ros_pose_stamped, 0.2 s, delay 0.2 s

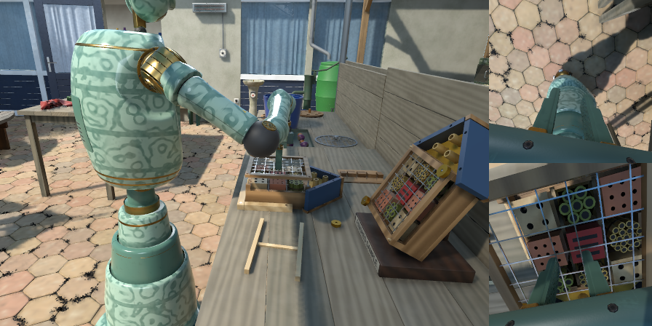R 418 -262 128, -1 -1 -100, 58 81 -1, 32. L 343 330 161, 0 -1 -100, 54 -84 0, 29. Base. Camera -208 -1124 514, 47 82 -34, 87 -49 1
right_pose: {position: {x: 0.4184, y: -0.2616, z: 0.1279}, orientation: {x: -0.305, y: -0.952, z: 0.007, w: 0.002}}
right_gripper: {position: 0.0315}
left_pose: {position: {x: 0.3435, y: 0.3300, z: 0.1614}, orientation: {x: 0.960, y: 0.279, z: -0.002, w: 0.003}}
left_gripper: {position: 0.0292}
base: {forward: 0.0000, left: 0.0000, turn_left: 0.000}

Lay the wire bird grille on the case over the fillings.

right_pose: {position: {x: 0.4325, y: -0.2405, z: 0.1273}, orientation: {x: -0.300, y: -0.954, z: 0.006, w: 0.000}}
right_gripper: {position: 0.0218}
left_pose: {position: {x: 0.3433, y: 0.3300, z: 0.1615}, orientation: {x: 0.960, y: 0.279, z: -0.002, w: 0.003}}
base: {forward: 0.0001, left: 0.0001, turn_left: 0.000}
